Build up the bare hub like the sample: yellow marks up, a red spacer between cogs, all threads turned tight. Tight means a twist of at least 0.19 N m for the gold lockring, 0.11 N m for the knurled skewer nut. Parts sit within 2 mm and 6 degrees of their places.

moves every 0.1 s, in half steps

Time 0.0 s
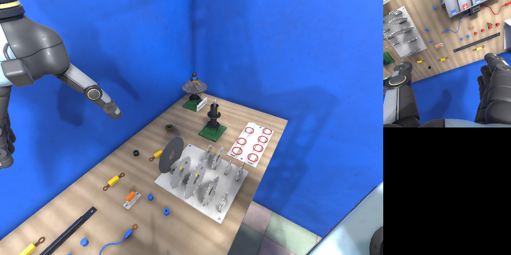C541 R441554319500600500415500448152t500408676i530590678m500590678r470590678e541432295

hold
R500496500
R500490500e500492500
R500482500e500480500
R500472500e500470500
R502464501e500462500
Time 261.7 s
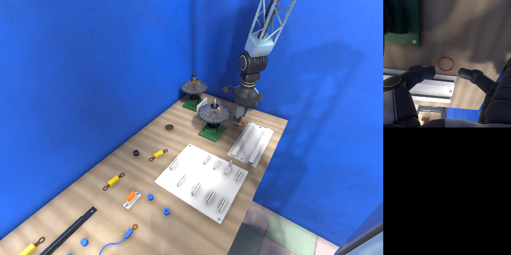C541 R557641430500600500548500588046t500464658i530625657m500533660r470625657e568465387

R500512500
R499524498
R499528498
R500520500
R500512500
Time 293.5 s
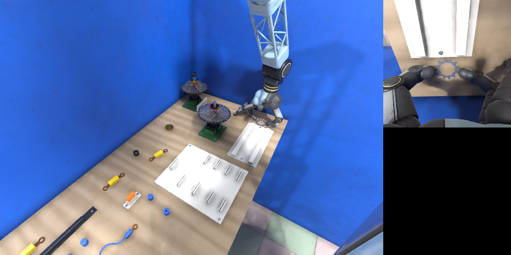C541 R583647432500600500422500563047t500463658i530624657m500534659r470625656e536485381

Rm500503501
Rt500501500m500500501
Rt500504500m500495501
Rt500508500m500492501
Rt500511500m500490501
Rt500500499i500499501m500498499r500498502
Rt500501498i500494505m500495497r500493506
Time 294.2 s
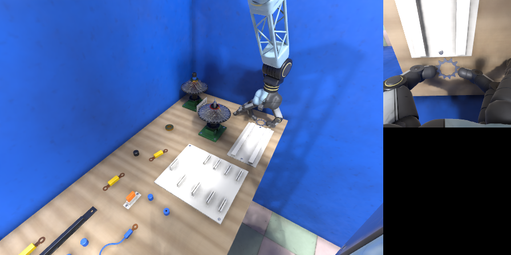C541 R582647432500600500422500563044t500466660i530624657m500533661r470625657e536485381

R500504500i500493506r500493506
Rt500505498i500492506m500492498r500492506
Ri500492506r500492506
hold
Ri500492506r500492506
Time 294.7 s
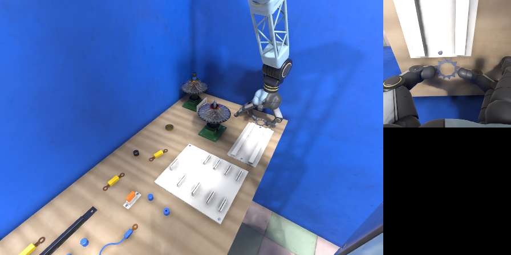C541 R582647432499600500422499563044t500465659i530617663m500532661r470617663e537485381

R502504499
Ri500492505r500492506
hold
Ri500492505r500492505
hold
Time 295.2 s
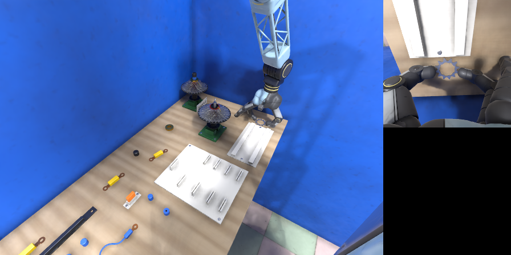C541 R582647433498600501422498562044t500465659i530614665m500532661r470615665e538484381

Ri500492505r500492505
R500500500500500500500
R502498499499500498500
R505498497495500494500i500494504r500492505
R501494496i500494504r500492505
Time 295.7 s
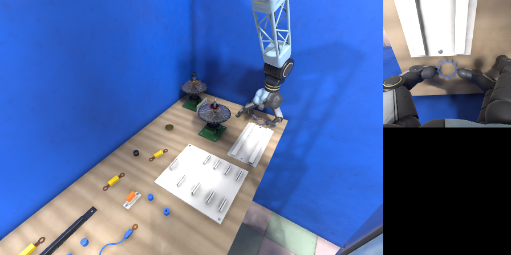C541 R582646433499600501422498563044t500465659i530609668m500532661r470610668e538483382

R501488498
R502484499i500494504r500492505
R500480500i500494504r500493504
R498476499
R498476499
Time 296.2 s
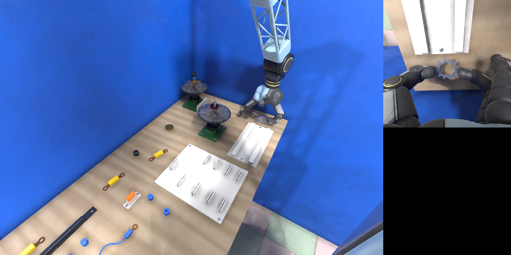C541 R582641432500600500422500563044t500465659i530601674m500532661r470600674e535481381

R500484500
hold
hold
hold
R500480500
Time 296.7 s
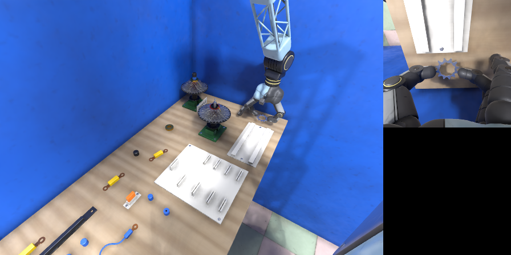C541 R582640432500600500422500562044t500465659i530600674m500532661r470600674e535479381

R500458500
R499430502500498500500
R500414500498496499500
R500400500498492499500e486416485
R498396499498488499500
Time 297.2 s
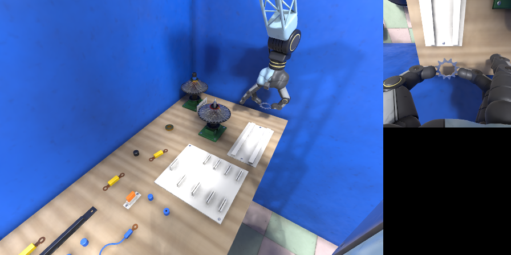C541 R582619433500600500419500559044t500465659i530600674m500532661r470600674e531464378

R496392499500486500500
R488396492498484499500
R471406477498480499500
R454422459498478499500
R437448444498478499500e463426456
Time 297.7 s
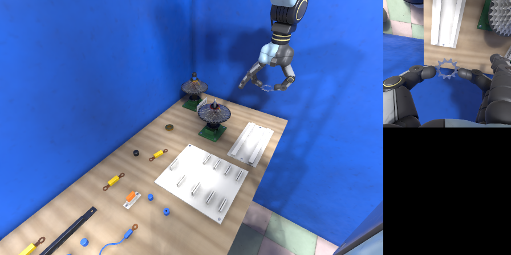C541 R575596427500600500411500545044t500465659i530600674m500532661r470600674e525442370

R427472435498480499500e461442457
R421492429498480499500
R419500428498478499500
R419500428498478501500
R421500429498478501500
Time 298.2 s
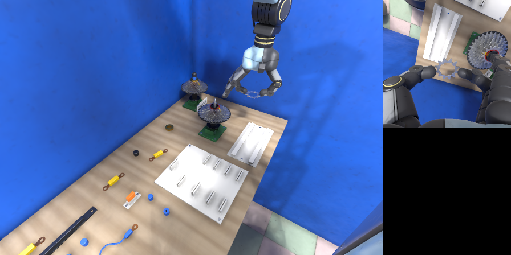C541 R555594408500600500404500527044t500465659i530600674m500532661r470600674e515430359

R421500429500478500500
R421500429500478500500e469466457
R419500428498480501500e471466458
R421500429498480501500e470474460
R421500429498478499500e467476457
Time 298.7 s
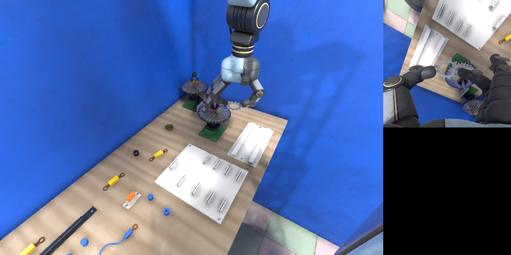C541 R534594390501600499400501508044t500465659i530600674m500532661r470600674e506422348

R421500427498478499500e467478455
R421500429499478502500e467480455
R421500429499480502500e468482453
R423500429500480500500e466484452
R421500429498478499500e467486451
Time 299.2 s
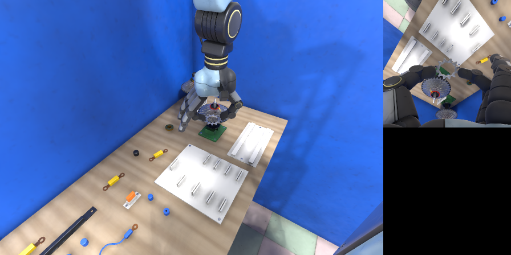C541 R514594371501600500401501489044t500465659i530600674m500532661r470600674e498417336

R421500429498478501500e463488448
R423504429499478502500e463494448
R423514429499480502500e465502456
R426528432500480500500e467514470
R441554447498480499500e478536504
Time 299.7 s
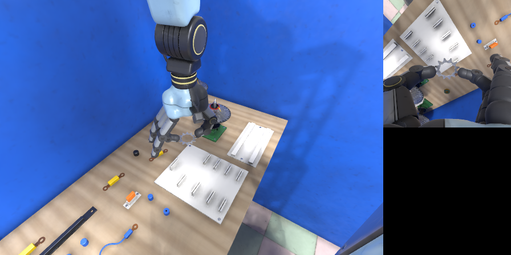C541 R494598353501600499405501470044t500465659i530600674m500532661r470600674e488417324

R457576462499480502500e495556544
R478586481499484502500e507566567
R494582492499488502500e495570551
R499582498499490502500e464582510
R498588501499492502500e441596481
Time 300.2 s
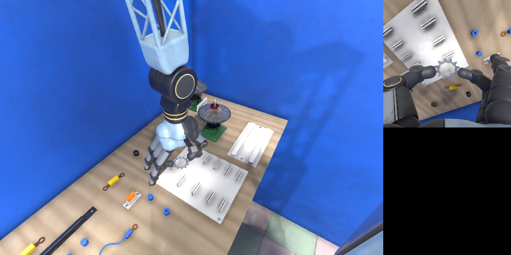C541 R490620349501600498409500458044t500465659i530600674m500532661r470600674e484434333

R498592501500494500500e440602472
R499584502502496501500e453592476
R501568502e464576479
R501548502e475556484
R500530500e483536487
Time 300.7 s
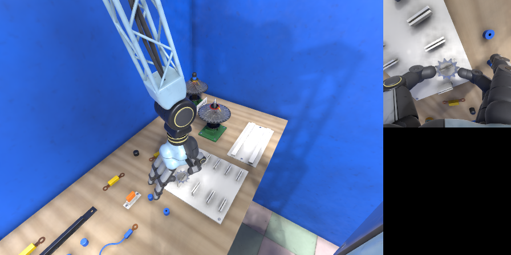C541 R490638349501600499410500456044t500465659i530600674m500532661r470600674e474456329

R500514500e490518491
Re495506494
hold
Rt500504499m500492497
hold
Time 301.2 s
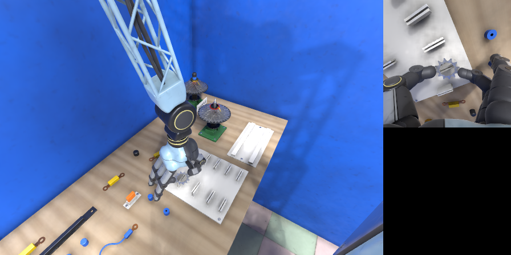C541 R490639349501600499410500456044t500465659i530600674m500532661r470600674e473458328

R499500502
R499502502501500502500
R499504502
R500506500
R498506499
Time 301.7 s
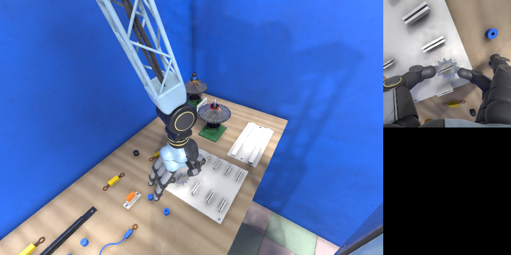C541 R490640349500600500410500456044t500465659i530600674m500532660r470600674e472459327

hold
R501502498
R500502500
hold
hold
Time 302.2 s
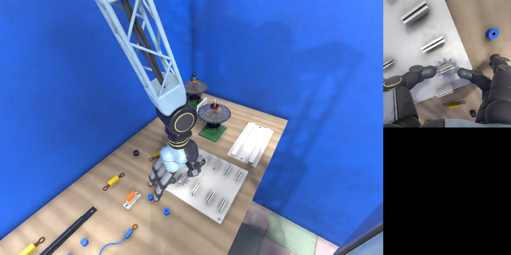C541 R490641349500600500410500456044t500465659i530600674m500532660r470600674e471460326

hold
R501500498t500504499m500493498
Rt500502500m500497499
Rt500500501m500501500
hold
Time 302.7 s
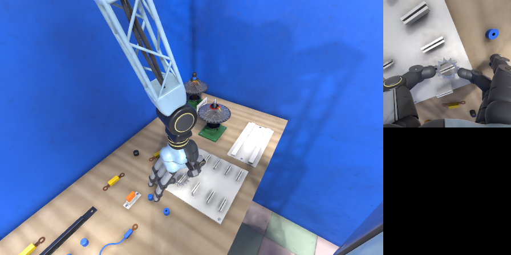C541 R490641349500600500410500456044t500464659i530600674m500532660r470600674e471460326

Rt500499501m500502500
Rt500496504i500507496m500505503r500507496
Ri500515490m500505504r500516490
Rt500498502i500516490r500516490
Rt500499500i500516489r500516489
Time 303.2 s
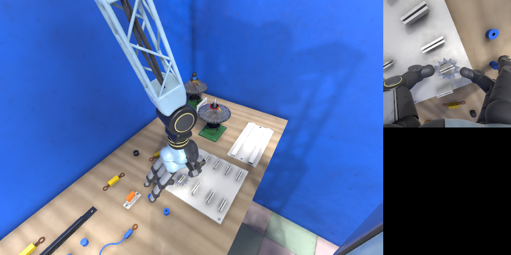C541 R490641349500600500410500456053t500461663i530615665m500538664r470614665e471460326

Ri500511492r500511492
Ri500506494r500507494
Rr500503497
Ri500503498r500503497
Rr500505496
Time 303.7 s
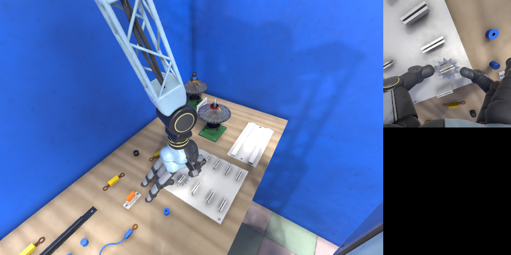C541 R490641349500600500410500456054t500461663i530624657m500538664r470621660e471460326

R500498500
R500494500r500503497
R502488501
R502484501
R500476500e504474499
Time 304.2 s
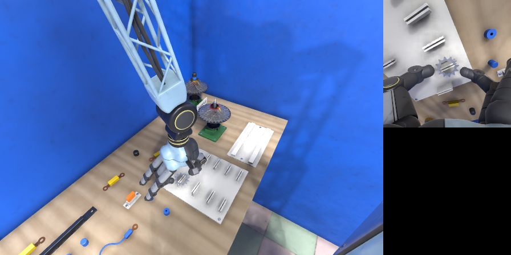C541 R490638349500600500410499456054t500461662i530624657m500538664r470625657e472458326

R500468500e510468503
R500476500e508474502
Re505488504
hold
R500500500
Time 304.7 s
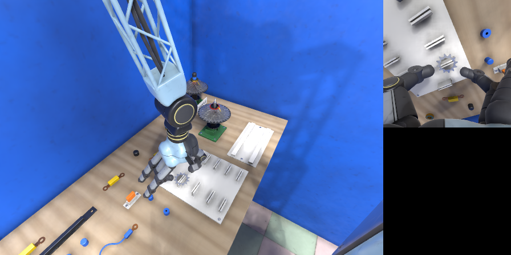C541 R490634349500600500410500456054t500461662i530624657m500538664r470625657e473453326

hold
Rt500495504m500504504
Rt500480513m500519512
Rt500463516m500538515
Rt500457510m500545509
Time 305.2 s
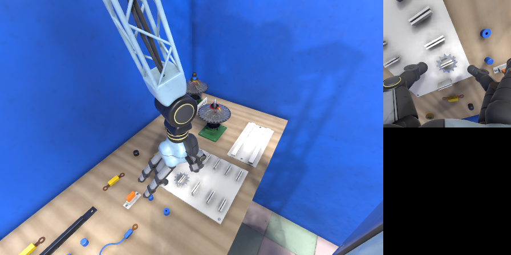C541 R490634349500600500410500456107t500436677i530624657m500566679r470625657e473453327

Rt500467503m500529503
Rm500516498
Rt500493499
Rt500495498
Rt500497499m500499500
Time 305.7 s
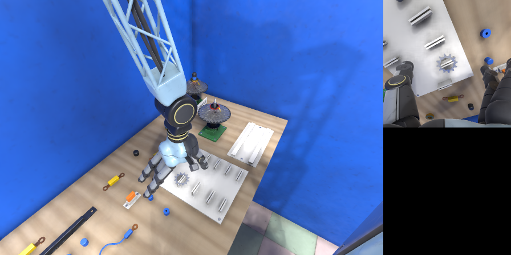C541 R490634349500600500410500456152t500410677i530624657m500590678r470625657e473453327

Rt500502499m500495500
Rt500506499m500492500
Rt500510500m500491500
Rt500510499m500490499
Rt500509500m500490500
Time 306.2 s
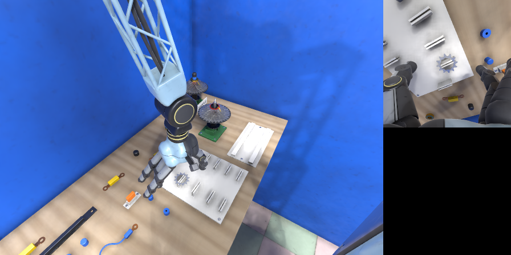C541 R490634349500600500410500456133t500420676i530624657m500576678r470625657e473453327

Rt500508500m500489500
Rt500507500m500489500
Rt500506500m500489500
Rt500507499m500489500
Rt500507499m500489500
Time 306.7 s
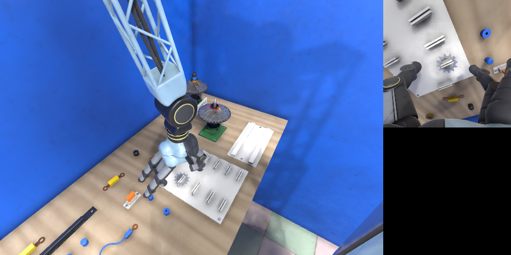C541 R490634349500600500410500456107t500430676i530624657m500560678r470625657e473453327

Rt500508499m500488500
Rt500508500m500488500
Rt500509500m500488500
Rt500510500m500495500
Rt500510500m500495500
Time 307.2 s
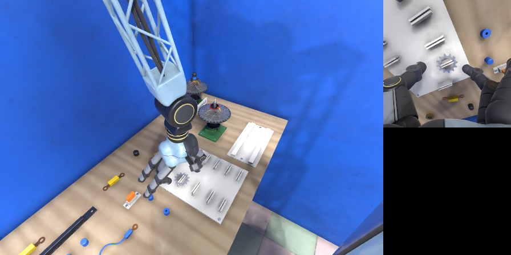C541 R490634349500600500410500456081t500442676i530624657m500545678r470625657e473453327

Rt500510500
Rt500509500
Rt500509500
Rt500504500i500499501m500492499r500499501
Rt500501500i500501500m500499500r500501500
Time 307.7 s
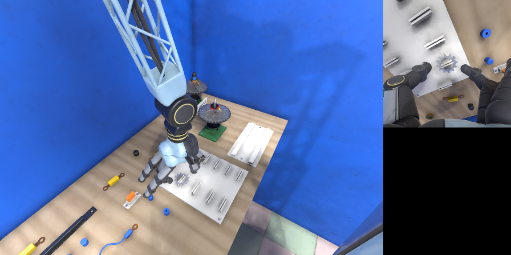C541 R490634349500600500410500456064t500452676i530624657m500540678r470624657e473453327

Rt500502500m500501500
Rt500503500
Rr500499501
hold
hold
R509496498499484510500
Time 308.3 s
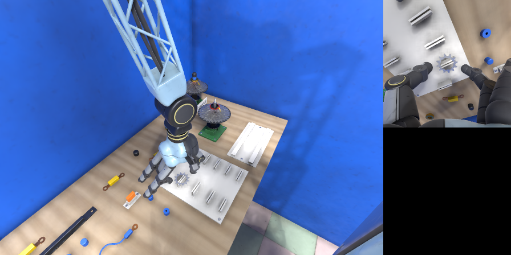C541 R490634349499600500410499456064t500455676i530624658m500542678r470624657e473453327

R515494498502470521500e455534435
R517492499506460529500e453552432
R513492500506456535500e471560462
R514494502505454541500
R515496505503458545500
